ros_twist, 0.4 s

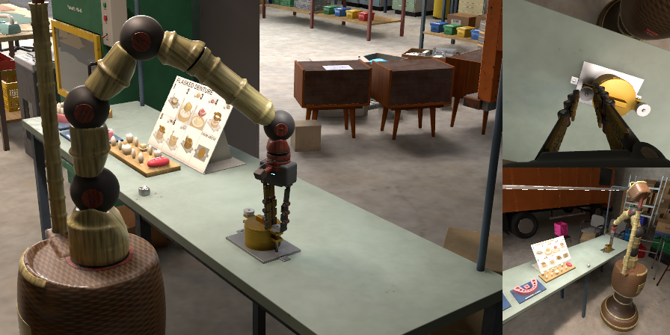R 481 -186 958, -1 0 -100, -44 90 0, 29. Base. Camera -428 -1745 1786, 44 83 -35, 88 -47 0

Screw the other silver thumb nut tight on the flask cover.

twist: {linear: {x: -0.002, y: 0.001, z: 0.000}, angular: {x: 0.00, y: 0.00, z: -1.90}}
gripper: {position: 0.019}
cmd_vel: {linear: {x: 0.000, y: 0.000}, angular: {z: 0.000}}
